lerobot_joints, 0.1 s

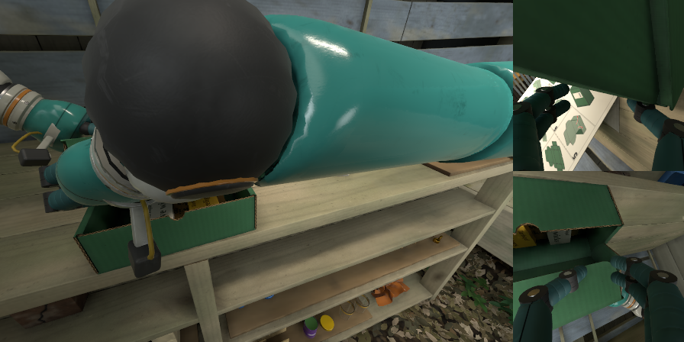R joints 60 32 -70 122 6 -74 -4, 449 62 916, 73 43 -53, -36 90 24, 29, tips 0 -23 146, 12 23 147, -12 23 147. L joints 100 38 -126 60 15 44 48, 592 57 883, 7 -75 -66, 37 64 -68, 72, tips 0 45 145, 12 -44 147, -12 -44 147. Torso joints 480. Base. Head -20 30. Camera 193 -31 1059, 81 -30 -50, -34 -94 0
{"right_j1.pos": 60.0, "right_j2.pos": 32.0, "right_j3.pos": -69.6, "right_j4.pos": 122.3, "right_j5.pos": 5.7, "right_j6.pos": -74.2, "right_j7.pos": -4.1, "right_grip.pos": 23, "right_thumb_x.pos": 0.0, "right_thumb_y.pos": -23.1, "right_thumb_z.pos": 145.7, "right_index_x.pos": 11.5, "right_index_y.pos": 22.7, "right_index_z.pos": 146.8, "right_middle_x.pos": -11.5, "right_middle_y.pos": 23.1, "right_middle_z.pos": 146.8, "left_j1.pos": 99.8, "left_j2.pos": 38.5, "left_j3.pos": -126.3, "left_j4.pos": 60.3, "left_j5.pos": 15.1, "left_j6.pos": 44.5, "left_j7.pos": 47.9, "left_grip.pos": 57, "left_thumb_x.pos": 0.0, "left_thumb_y.pos": 45.1, "left_thumb_z.pos": 145.5, "left_index_x.pos": 11.5, "left_index_y.pos": -44.2, "left_index_z.pos": 146.5, "left_middle_x.pos": -11.5, "left_middle_y.pos": -43.9, "left_middle_z.pos": 146.5, "t1.pos": 480.1, "forward.pos": 0.0, "left.pos": 0.0, "turn_left.pos": 0.0, "pan.pos": -20.0, "tilt.pos": 30.1}

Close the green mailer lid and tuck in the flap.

{"right_j1.pos": 58.2, "right_j2.pos": 31.7, "right_j3.pos": -71.2, "right_j4.pos": 121.8, "right_j5.pos": 1.9, "right_j6.pos": -73.3, "right_j7.pos": -3.6, "right_grip.pos": 27, "right_thumb_x.pos": 0.0, "right_thumb_y.pos": -27.1, "right_thumb_z.pos": 146.6, "right_index_x.pos": 11.5, "right_index_y.pos": 23.0, "right_index_z.pos": 147.1, "right_middle_x.pos": -11.5, "right_middle_y.pos": 23.2, "right_middle_z.pos": 146.8, "left_j1.pos": 99.4, "left_j2.pos": 39.3, "left_j3.pos": -125.2, "left_j4.pos": 61.5, "left_j5.pos": 13.5, "left_j6.pos": 43.9, "left_j7.pos": 43.5, "left_grip.pos": 57, "left_thumb_x.pos": 0.0, "left_thumb_y.pos": 45.5, "left_thumb_z.pos": 145.5, "left_index_x.pos": 11.5, "left_index_y.pos": -43.3, "left_index_z.pos": 146.7, "left_middle_x.pos": -11.5, "left_middle_y.pos": -44.3, "left_middle_z.pos": 146.4, "t1.pos": 479.9, "forward.pos": 0.0, "left.pos": -0.1, "turn_left.pos": 0.0, "pan.pos": -20.0, "tilt.pos": 30.1}
